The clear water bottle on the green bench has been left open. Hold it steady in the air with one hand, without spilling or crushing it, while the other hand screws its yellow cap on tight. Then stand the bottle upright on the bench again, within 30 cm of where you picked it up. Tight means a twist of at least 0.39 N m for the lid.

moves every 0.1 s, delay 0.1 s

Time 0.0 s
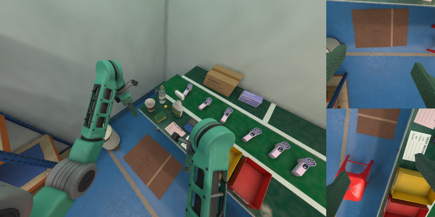C555 R524630280494600505526497597104e512599190 L454630343511599501555494416104e426606259 E544555

hold
B500502501
B500508503
B500516505
B500525508
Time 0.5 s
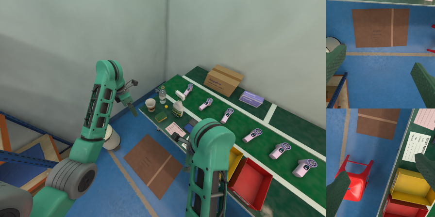C555 R524630280494600504526497597104e512599189 L454630343511599500555494417104e427606259 E544555

B501533511
B501540513
B501547515
B502553518
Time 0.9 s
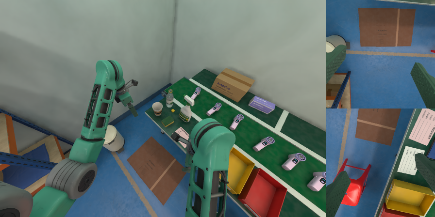C555 R524630280494600505526497597104e514599188 L454630343511599501555494417104e428606258 E544555

B503558520
B505563521
B506566522
B507568523
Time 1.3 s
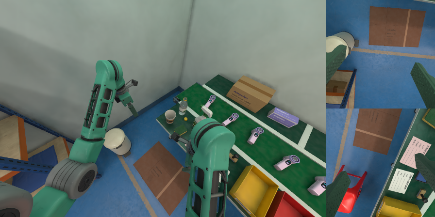C555 R524630280494600504526497597104e514599187 L454630343511599501555494417104e429606257 E544555

B508570523
B509570523
B509571524
B509569523
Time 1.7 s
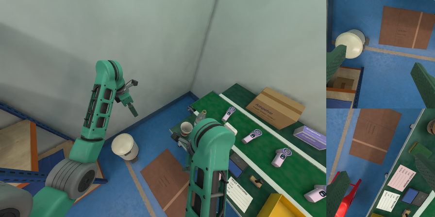C555 R524630280494600504526497597104e514599186 L454630343511599501555494417104e429606257 E544555

B509566522
B509563521
B508559520
B507554518
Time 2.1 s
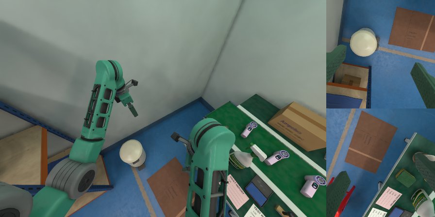C555 R524630280494600504526497597104e514599187 L454630344511599501555494417104e428606257 E544555

B506547516
B506541514
B505535512
B504527509
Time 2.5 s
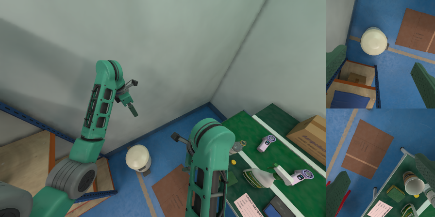C555 R524630280494600504526497597104e513599188 L454630344511599501555494417104e427606258 E544555

B503519506
B502511503
hold
hold
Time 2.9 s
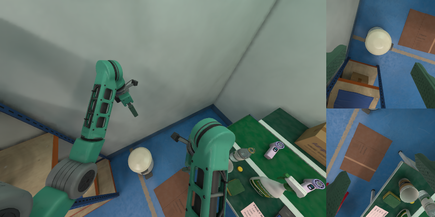C555 R524630280494600505526497597104e512599190 L454630344511599501555494417104e426606259 E544555

hold
hold
hold
E496500
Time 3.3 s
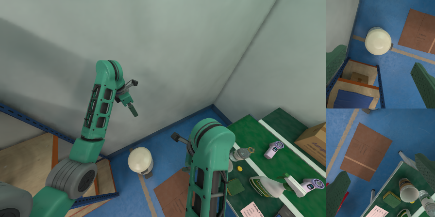C555 R524630280494600505526497597104e512599190 L454630343511599501555494417104e426606259 E544555

E478499
E449497
E416494
E386492
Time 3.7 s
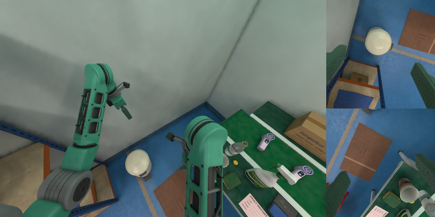C554 R519630283494600504514497599104e518599192 L441630337511599502565494424104e424606250 E537554

E364491
E353490
E352490
E363490
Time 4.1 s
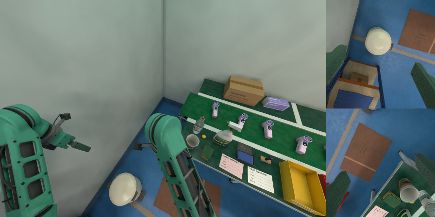C552 R490631286493600500458497591104e538600209 L395631289508599508596494471104e428607207 E504552

E385492
E416494
E451497
hold
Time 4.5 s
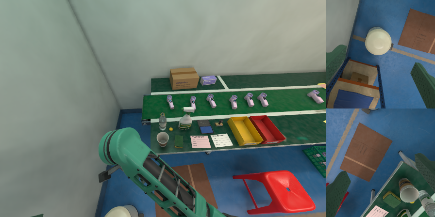C550 R467631276494600496421497561104e546600230 L382631235504599511598494518104e449607177 E477550

hold
hold
hold
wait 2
R501501503500502500500 L502500506
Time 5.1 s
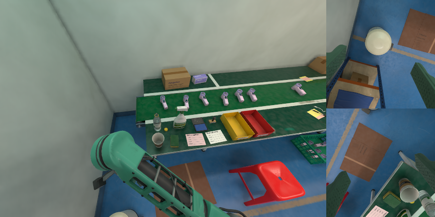C550 R466631274494600496418497557104e546600232 L382631229503599511597494523104e452607174 E474550

R502502507500504501495 L505500513501501501500
R503503514501508501500 L510500525503502501500
R505505519501511502490 L515500536504503501500
R507507525501515503500 L519500545505503502500e501505511
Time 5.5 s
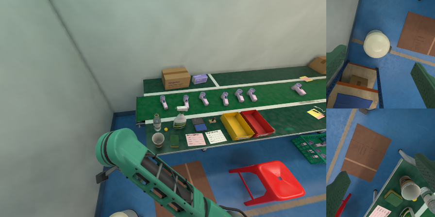C550 R466632278493600497423496564104e547601233 L385631236503599513598495521104e451609176 E474550

R509508532501519503484e503508504 L523499551506503502496e502502511
R511508535501522504500 L526498553507503502500
R512507536501523505492 L527496552507503502495
R514508536502523505500 L529496551507503502500
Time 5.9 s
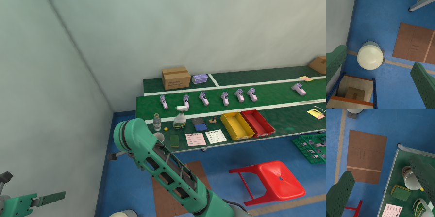C550 R470635291487599501443492582086e548604235 L394630257500598521599496517100e451610181 E474550

R515508536502524505492 L531496551508503501500
R515507536501523506500 L532495550508502501500
R515507536501523506492 L533494549508502502497
R517506535501523506500 L534493548508502502500
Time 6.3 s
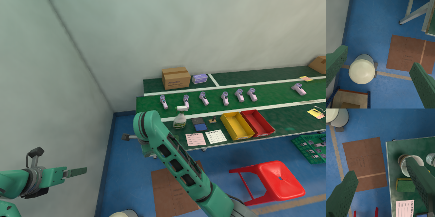C550 R476638305481598508474487596073e551609238 L407628277499595530599497513098e452614188 E474550

R517506533501523507492 L535494547509501502500
R518505532501522507500 L535494547509501502500
R519506531501522507492 L537495547509501502497
R519505531501522508500 L537494546510501502500
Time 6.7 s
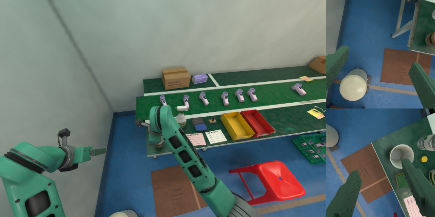C550 R483640319476596516507486599061e553613240 L421626297497591541599499511095e454616195 E474550

R519505530500522508493 L537494544511501501500e511500511
R520505529500522509500 L539494544511501501500
R521504529501522509496 L540494544511500502500
R522505528501522509500 L541494543512500502500
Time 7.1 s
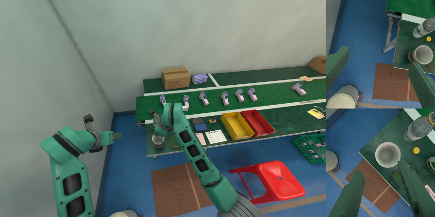C550 R491642331471593524539489591049e557617242 L437624315495585553600499510093e458616200 E474550

R522504527500521509500 L541494542512501501497
R521504526500520510500 L541494540512501501500
R521502526500520511500 L542493540513500502500
R523503525500521511500 L545493539514500502500
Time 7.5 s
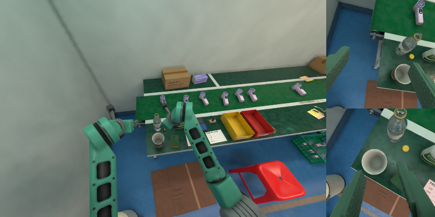C550 R500644343467588533565496576047e560620242 L454621332494575566600500509093e464616206 E474550

R523501524500520511500 L545493538514500502500
R522501523500519510500 L545492537514501501500
R521500521500517509500 L544492535515501501500
R517499517501515508500 L541493530514501501500
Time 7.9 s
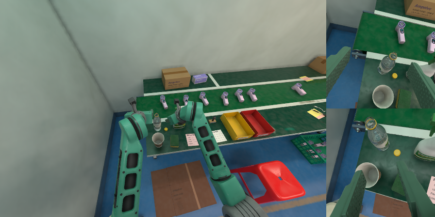C550 R509644352465584542584508554047e563623242 L472618348493561579600500508090e470616210 E474550

R514500512501512507500 L537495524512501501500
R510501508500508505500 L527495517509501501500
R506500506500505503500 L516497511506501501500
R502499503 L506498505
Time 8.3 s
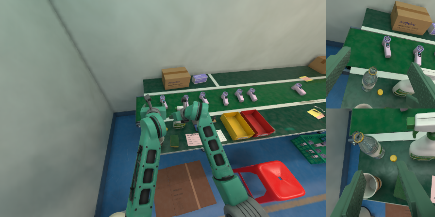C550 R514644357464580548590515541047e565624242 L486616357493549587600500507090e475615213 E474550

Re500504501 Le500499500
hold
hold
R500500500 L500499501
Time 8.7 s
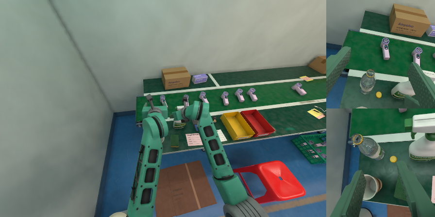C550 R515644358465580548590516540047e565625242 L487615358494547588600500507090e476615213 E474550

R500502500 L500501500
R500506500e500505499 L500506500
R500512500e501512499 L500512500e499512499
R500519499e501520500 L500519500e499519499
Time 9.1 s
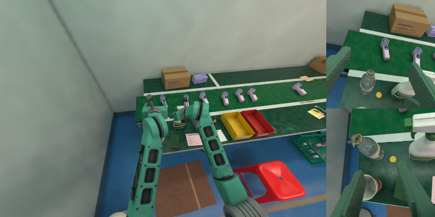C550 R515644358465580549590516540047e565624242 L487615358494547588600500507090e476614213 E474550

R500523500e500525500 L500523500e500525500
R500527500e500527500 L500528500e500528499
R500531500e501527499 L500531500e500528498
R500530500e501526498 L500529500e500526498
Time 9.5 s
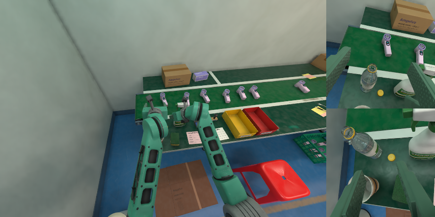C550 R515645358465580548590516540047e565624242 L487616358494547588600500507090e476614213 E474550

R500526500e500525499 L500527500e500525499
R500522501e500524500 L500522500e500523500
R500521501e500523500 L500521500e500523500
R500523500e500523500 L500523500e500523500
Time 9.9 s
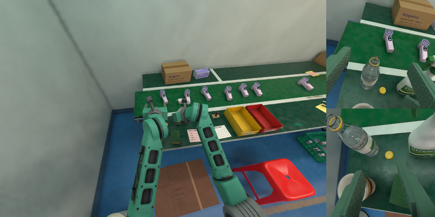C550 R515646358465580548590516540047e565625242 L487617358494547588600500507090e476615213 E474550

R500523499e500523499 L500524500e500523500
R500524500e500523499 L500523500e500523500
R500522500e500522500 L500521500e500522500
R500523500e500523500 L500522500e500523500
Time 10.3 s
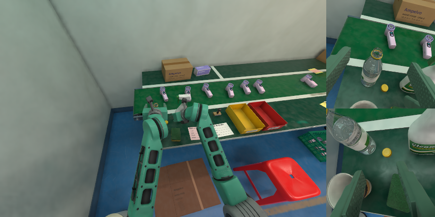C550 R515647358465580548590516540047e565625242 L487618358494547588600500507090e476615213 E474550

R500521500e500523500 L500522500e500523500
R500519500e500522501 L500520500e500522500
R500515500e500521502 L500516500e500520501
R500510500e500514501 L500509500e500514501
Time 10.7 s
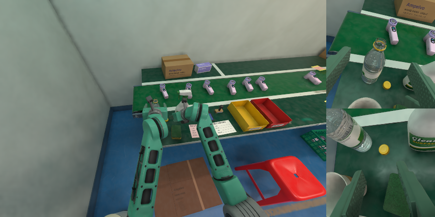C550 R515646358465580548590516540047e565625242 L487617358494547588600500507090e476615213 E474550

L500504500
hold
hold
hold
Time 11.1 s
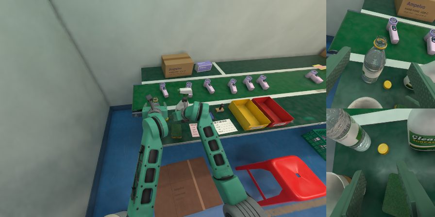C550 R515644358465580549590516540047e565626242 L487615358494547588600500507090e476616214 E474550

R500501500 L500501500
hold
R503500499 L503500499 B501500501
R509500496500501500500 L509500497500501500500 B504500504
R514500493500502500500 L515500494500502500500 B508500508
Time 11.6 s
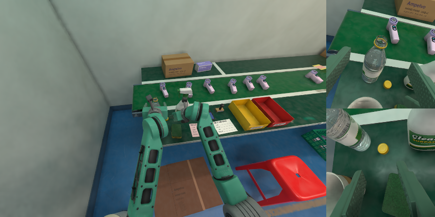C550 R515645357465580548590516540047e565626242 L487616358494547588600500507090e476616213 E474550

R517500491500503500500 L517500493500502500500 B511500511
R518500490 L517500493500502500500 B512500512
R516501492500502500500 L516501495500502500500 B510500511
R512501496 L512501497500502500500 B505501507
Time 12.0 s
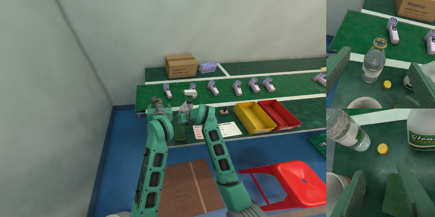C550 R521645354466580550591516538047e567627238 L493616355496547588600500505090e478617212 E474550

hold
L502500499
hold
hold
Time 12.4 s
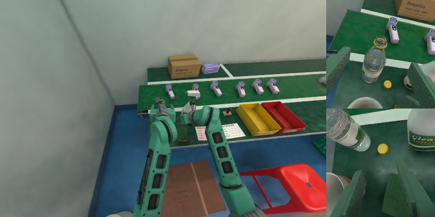C550 R525645353467580550592516536047e569628236 L497616354498547588600500502090e479617211 E474550

hold
hold
L500507504
L499514509
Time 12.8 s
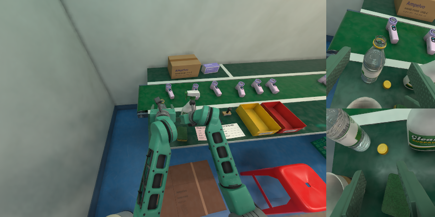C550 R525645353467580550592516536047e568628236 L497616354498547588600500503090e479617211 E474550

L498527517
L498534523
L498541527
L498539528
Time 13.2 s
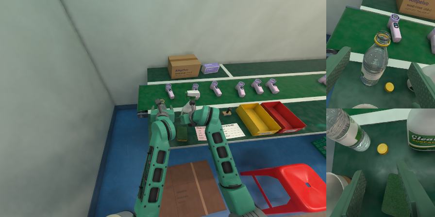C550 R525645353467580550592516536047e568628236 L497626361498547588600500503090e479616215 E474550

L499537527
L500531524
L500525522
L499518519
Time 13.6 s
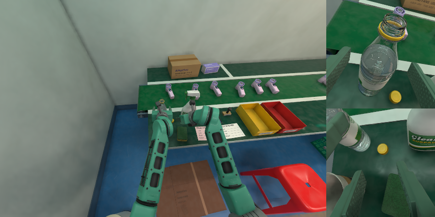C550 R525645353467580550592516536047e568628236 L496640372498547588600500503090e479611223 E474550

L499511514
L500506508
L500503503
hold
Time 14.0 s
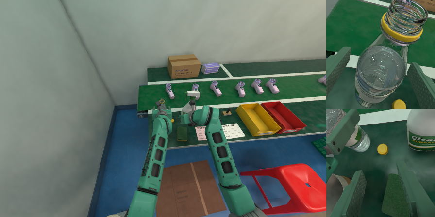C550 R525645353467580550592516536047e568628236 L496646378498547588600500503090e480605229 E474550

hold
hold
hold
L500500500500500500465
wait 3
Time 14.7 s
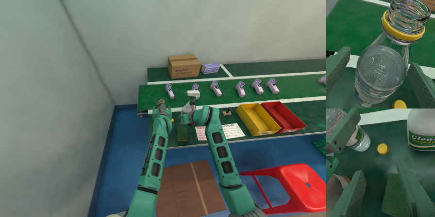C550 R525645353467580550592516536047e568628236 L496646378498547588600500503090e480604230 E474550

hold
hold
hold
hold
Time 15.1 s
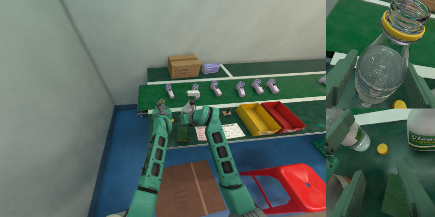C550 R525645353467580550592516536047e568628236 L496646378498547588600500502064e480604230 E474550

hold
hold
L500499500
R498502502498500499500 L500496500500500500493
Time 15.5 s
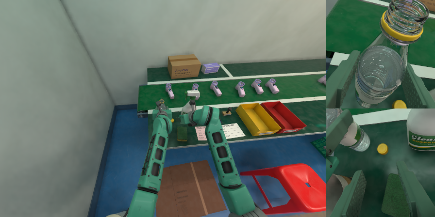C550 R525645353467580550592516536047e568628236 L496646378498547588600500502061e480604230 E474550

R496505504495500497500 L499491500500500500504
R492509507491500494500 L495483501
R489512510487500491500 L490476502
R488513512485500490500 L482477500
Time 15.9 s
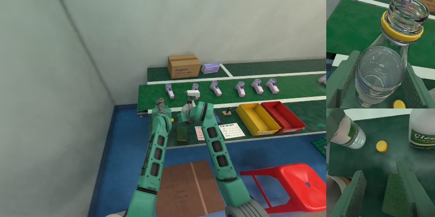C550 R522648355471586542593513535047e566626241 L495642378498548588600500503061e480604230 E474550

R487514511484500489500 L476480498
R487515510484500489500 L475483497
R487515511484500489500 L476486498
R490516514485501490500 L482488499
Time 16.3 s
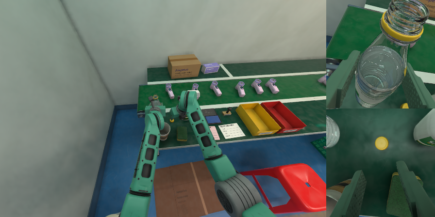C550 R517654359486597521594507533047e559616257 L486635376498548588600500502061e476606227 E474550

R493519516486501491500 L488492500
R497525517489500493500 L494496500
R500529517492500494500
R502532512496500496500
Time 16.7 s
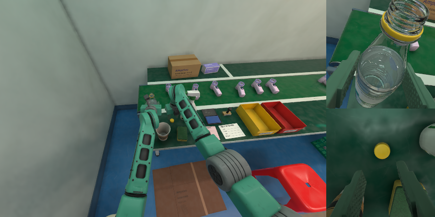C550 R515663365498600503595501532047e551603274 L481633376498547588600500503061e474607226 E474550

R501531507498500499500
R501528503500500500500
R500522502
R499515501
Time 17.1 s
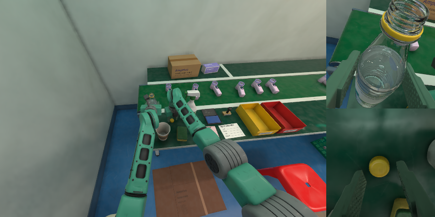C550 R515675368500600499595500532047e549597281 L481633376498547588600500503061e474607226 E474550

R499508501
R500503501
hold
hold
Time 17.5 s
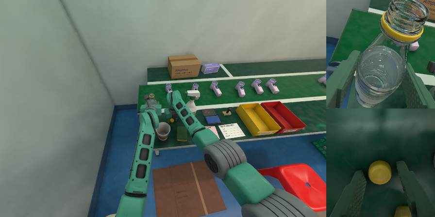C550 R515678368500600500595500532047e548598281 L481633376498547588600500502061e474607226 E474550

hold
R500500501500500500460
R500500501500500500460
R500500501500500500460
